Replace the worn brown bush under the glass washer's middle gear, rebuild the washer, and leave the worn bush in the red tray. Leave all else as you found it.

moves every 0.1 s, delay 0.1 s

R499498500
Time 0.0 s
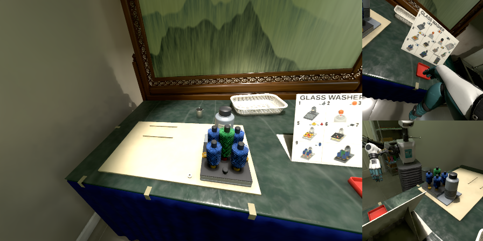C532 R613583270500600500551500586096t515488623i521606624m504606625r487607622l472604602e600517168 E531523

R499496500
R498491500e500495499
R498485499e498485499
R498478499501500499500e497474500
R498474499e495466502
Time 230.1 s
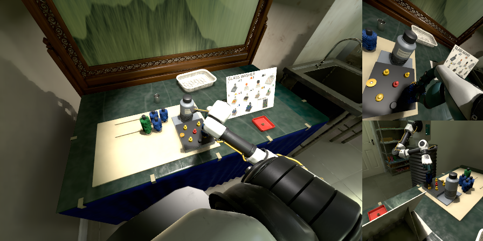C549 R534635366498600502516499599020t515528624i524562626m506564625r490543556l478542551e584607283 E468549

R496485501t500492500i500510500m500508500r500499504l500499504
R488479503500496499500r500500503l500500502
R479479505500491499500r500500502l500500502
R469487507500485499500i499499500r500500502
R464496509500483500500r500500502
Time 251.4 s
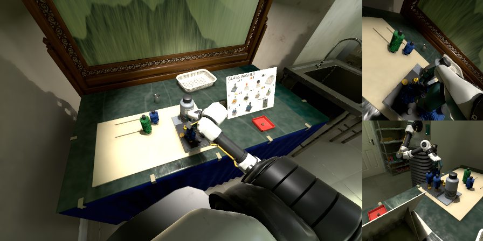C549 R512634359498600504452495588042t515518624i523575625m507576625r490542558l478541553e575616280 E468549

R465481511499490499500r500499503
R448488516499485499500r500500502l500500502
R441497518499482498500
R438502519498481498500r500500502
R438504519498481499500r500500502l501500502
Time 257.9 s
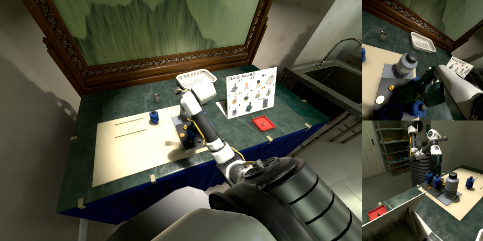C549 R519619374500600500520500598014t514533624i524561625m506562625r490543556l478542551e546621296 E468549

hold
R499498499
hold
R499500498
R499501498
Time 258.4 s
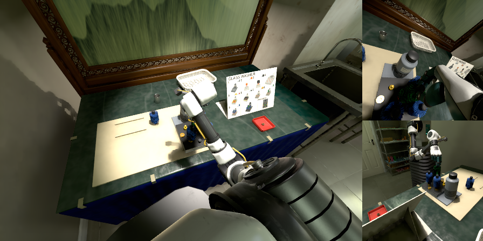C549 R520619374500600500520500598014t514533624i524561625m506562625r490543556l478542551e546621295 E468549

R499503498
R499505499
R499506499
R499506499
hold
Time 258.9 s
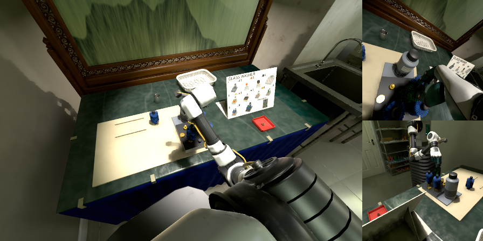C549 R519622373500600500520500598014t514533624i524561625m506562625r490543556l478542551e546621294 E468549

R499501499
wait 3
Ri497488496m501491497
hold
R499497499
hold
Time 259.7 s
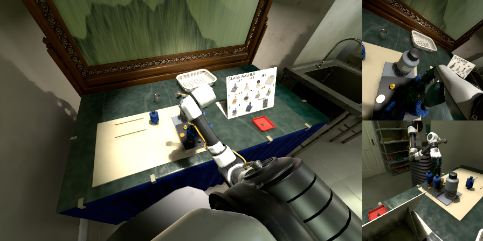C549 R519623373500600500520500598014t514532624i523561625m507562625r490543556l478542551e547622293 E468549

hold
hold
R499502499t502523491i499487495m499490496
R499506498t503528489i498485494m499488495
R499510498t503528488
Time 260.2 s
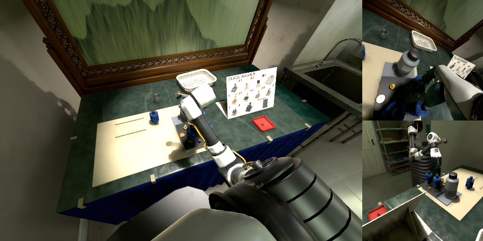C549 R519624373500600500520500598014t514533624i524561625m507562625r490543556l478542551e546622293 E468549

R499510498t504528488i497485494m499487494
R499510499
R499513498
R499514499
R500513499t505529488i499487495m499486494
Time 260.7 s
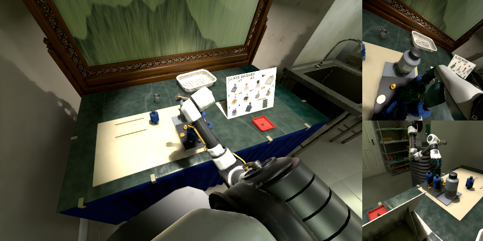C549 R519626374500600502520498598013t514533624i523561625m507561624r490543556l478542551e547623292 E468549

R500508500
R500504499
R499500499
R499498499
hold
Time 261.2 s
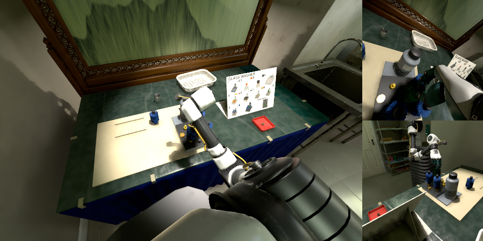C549 R520626374500600501520499598013t515533624i525561625m507561625r490543556l478542551e547623291 E468549

hold
hold
Rt502515495i498493498m499493497
Rt499500500i500499500m500499500
Rt500498500i500502500m500502500
R499499499t500496500i500504500m501504500
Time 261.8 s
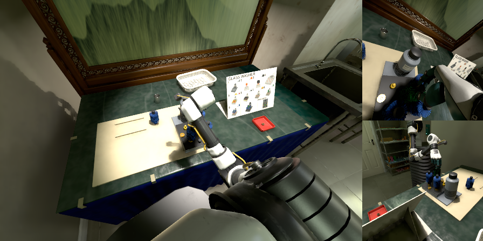C549 R519625373500600500520500598014t514532624i524561625m506562625r490543556l478542551e547623292 E468549

Rt501490500i500511500m500511500r500499502l500499501
R499497499t501485500i500516500m500515500r500498506l501497503
R498489499t500489500i499510500m500510500r500499504l501498505
R496482501t500495500m500504500r500498504l500499503
R484479506501494500500r500499505l500500502
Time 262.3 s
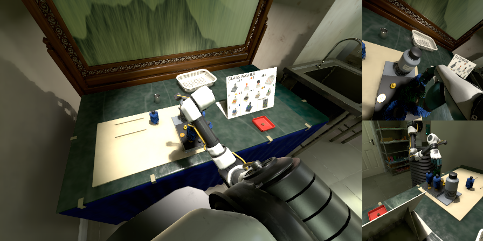C549 R519625373500600500520500598043t515518624i524576625m507576625r490541560l479539554e546622292 E468549

R471482511500488500500l500500502
R460492516500482500500r500501503
R455504518500480500500r500500502l501500502
R454513519500479500500r500500501
R454517518500479500500r500500501l500500502
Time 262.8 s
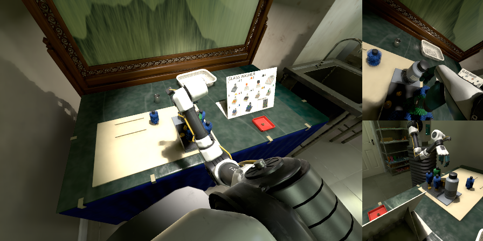C549 R506620379500600500499500600044t515517624i524576625m507576625r490540565l478539557e532621298 E468549

R454518518500479500500l500500502
R454519518501480500500
R453519519501483501500
R451521519501486501500
R449522520
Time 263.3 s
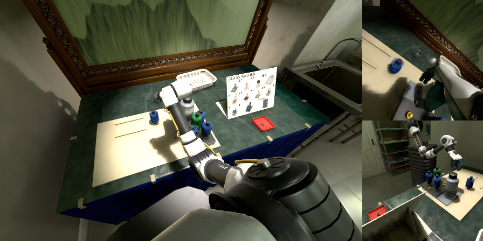C549 R484629389501600499467501594044t515517624i524576625m507576625r490540566l478539560e517618301 E468549

R446523521
R447522521
R451520519501500500500
R462516515
R473510510
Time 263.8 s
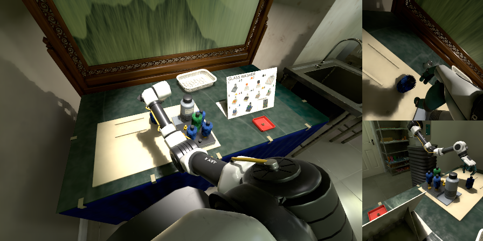C549 R460640399501600499460501592044t515517624i524576625m507576625r490540566l478539560e500608305 E468549

R487505505
hold
hold
hold
hold
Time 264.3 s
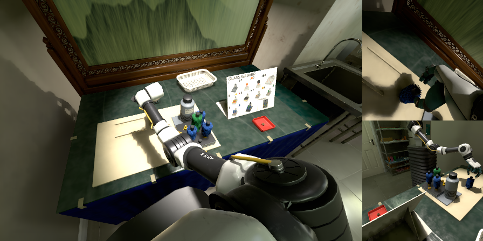C549 R453643402500600500460500592044t515517624i524576625m507576625r490540566l478539560e495603308 E468549

hold
hold
R501498499
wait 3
R500504498t500506500i500495500m500495500
R501511497t500512500i500489500m500489500
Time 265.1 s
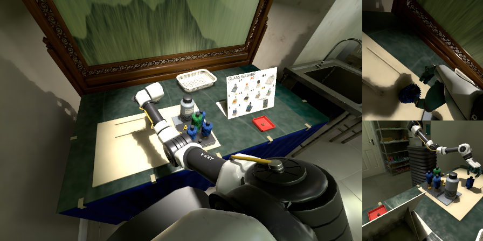C549 R453643402500600500460500592044t515517624i524576625m507576625r490540566l478539560e496603308 E468549

R501515497i500489500m500489500
R501514497t500510500i500489500m500488500
R500509498t500505500i500495500m500496500
Rt500504499m500498499r500500499l501500499
Rt501512496i499496498m499496497r500500497l501500497
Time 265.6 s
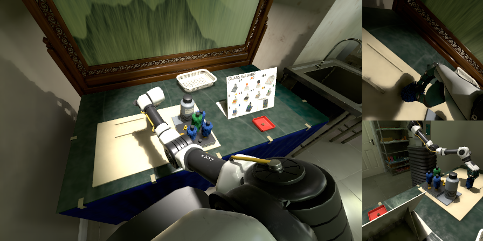C549 R454649402500600500460500592017t515530624i524563625m507562625r490540566l478539560e496604307 E468549

Rt502519493i498492497m499492496
Ri498491497r500500497l501500497
Ri499490497m500491497r500500497l501500497
hold
R500494498r500500497l500500498
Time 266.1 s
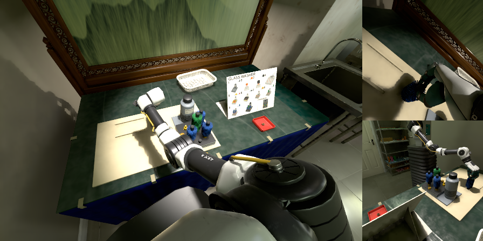C549 R454650402500600500460500592014t515533623i523563625m506562624r490540562l479539556e496604307 E468549

R500488498r500500497l500500498
R499475499
R499461499500499500500
R503451498500497500500i498490497r500501498l500501499
R512449494500495500500
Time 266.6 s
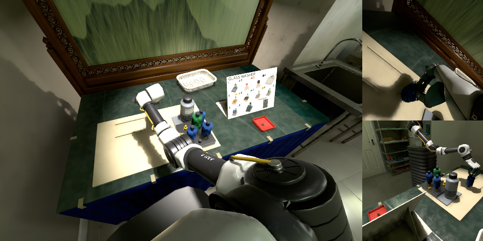C549 R454642401500600500460500592014t515533623i524562625m506561624r490540559l479539553e496604307 E468549

R526459489500494500500
R541476483500494500500r499501499l500501499
R552492478499494500500
R556498476499494500500
R556499477499494500500r500502499l500501499
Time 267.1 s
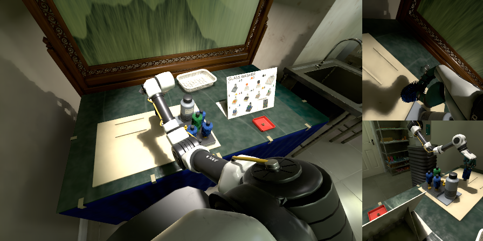C549 R467627396500600500452499588014t515533623i524562625m506561624r490541557l478541551e505609307 E469549

R557499477500494500500
R555499477500495500500
R550499478
R543498481
R534498485
